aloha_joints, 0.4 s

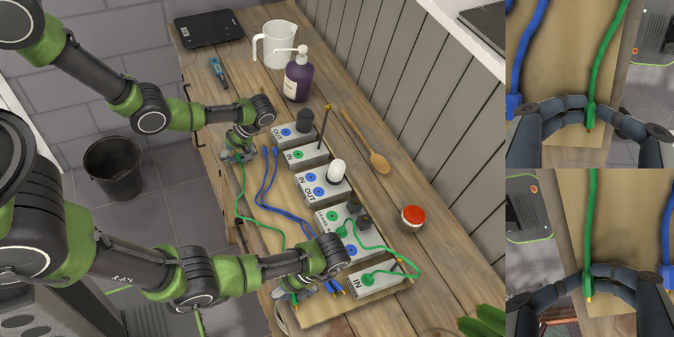R joints 0 20 55 1 -115 4, 502 -227 19, 1 -3 -100, 100 -6 1, 11, tips 0 -18 130, 12 9 131, -12 12 131. L joints 3 23 51 -4 -114 -3, 512 257 19, 0 3 -100, -100 1 0, 11, tips 0 15 130, 12 -12 131, -12 -14 131. Torso joints 842. Base. Camera 259 -512 1099, 21 54 -81, 94 -35 2
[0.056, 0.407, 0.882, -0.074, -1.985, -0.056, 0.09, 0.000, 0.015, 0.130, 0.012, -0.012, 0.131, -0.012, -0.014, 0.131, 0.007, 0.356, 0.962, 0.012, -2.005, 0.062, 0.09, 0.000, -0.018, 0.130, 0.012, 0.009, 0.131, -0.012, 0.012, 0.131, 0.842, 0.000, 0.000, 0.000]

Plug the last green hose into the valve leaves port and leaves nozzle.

[0.056, 0.406, 0.883, -0.073, -1.984, -0.057, 0.00, 0.000, 0.009, 0.127, 0.012, -0.011, 0.129, -0.012, -0.009, 0.129, 0.007, 0.355, 0.963, 0.011, -2.006, 0.062, 0.00, 0.000, -0.010, 0.126, 0.012, 0.006, 0.129, -0.012, 0.007, 0.129, 0.842, 0.000, 0.000, 0.000]
